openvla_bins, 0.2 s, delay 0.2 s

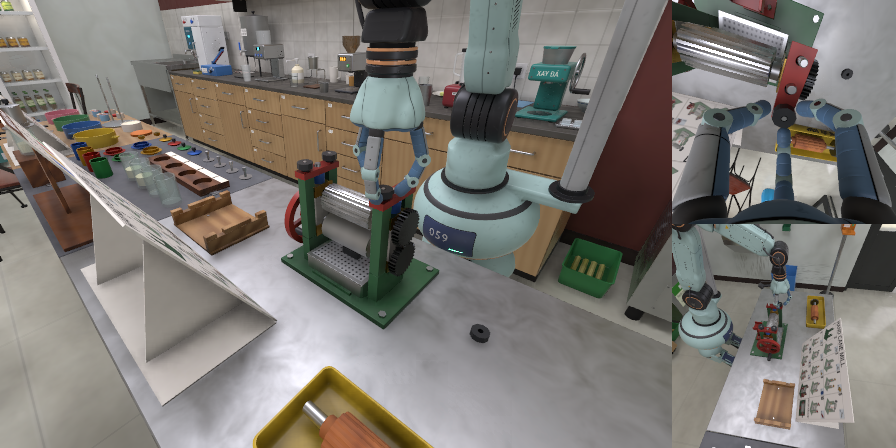R 68 -53 458, 2 85 52, 55 43 -72, 34, tips 0 -26 147, 21 13 146, -22 12 147. Base. Camera 424, -1 -85 -52

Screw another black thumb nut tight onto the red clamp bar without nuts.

128 128 128 127 53 82 58 128 130 128 127 127 128 130 127 128 128 128 128
